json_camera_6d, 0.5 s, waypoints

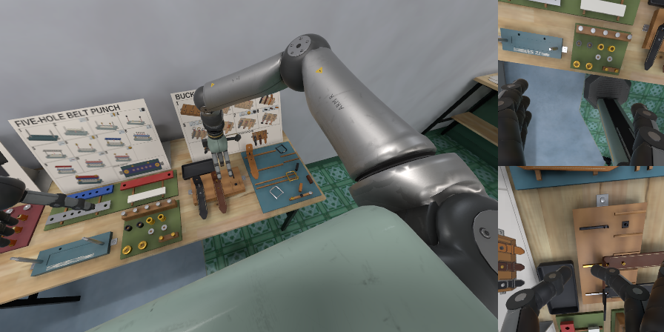R -128 -29 747, -1 61 79, 29 76 -58, 24, tips 0 -21 145, 23 102 130, 0 20 147, -23 102 129. L -443 114 362, 0 59 81, 93 -30 22, 126, tips 0 76 145, 23 -74 147, 0 -74 147, -23 -74 147. Base. Head -22 54. Camera 708, 0 -59 -81
{"right": {"position": [-0.128, -0.029, 0.747], "rotation": [0.956, -0.224, 0.188, 0.292, 0.757, -0.584], "gripper": 0.024, "thumb": [0.000, -0.021, 0.145], "index": [0.023, 0.102, 0.130], "middle": [0.000, 0.020, 0.147], "ring": [-0.023, 0.102, 0.129]}, "left": {"position": [-0.443, 0.114, 0.362], "rotation": [-0.374, -0.751, 0.544, 0.927, -0.302, 0.221], "gripper": 0.126, "thumb": [0.000, 0.076, 0.145], "index": [0.023, -0.074, 0.147], "middle": [0.000, -0.074, 0.147], "ring": [-0.023, -0.074, 0.147]}, "base": [0.000, 0.000, 0.000], "head": [-0.384, 0.943]}

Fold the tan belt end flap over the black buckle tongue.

{"right": {"position": [-0.046, -0.098, 0.797], "rotation": [0.950, -0.236, 0.205, 0.312, 0.753, -0.580], "gripper": 0.024, "thumb": [0.000, -0.021, 0.145], "index": [0.023, 0.104, 0.128], "middle": [0.000, 0.020, 0.147], "ring": [-0.023, 0.102, 0.129]}, "left": {"position": [-0.443, 0.113, 0.363], "rotation": [-0.374, -0.751, 0.545, 0.927, -0.301, 0.222], "gripper": 0.126, "thumb": [0.000, 0.076, 0.145], "index": [0.023, -0.074, 0.147], "middle": [0.000, -0.074, 0.147], "ring": [-0.023, -0.074, 0.147]}, "base": [0.000, 0.000, 0.000], "head": [-0.381, 0.944]}
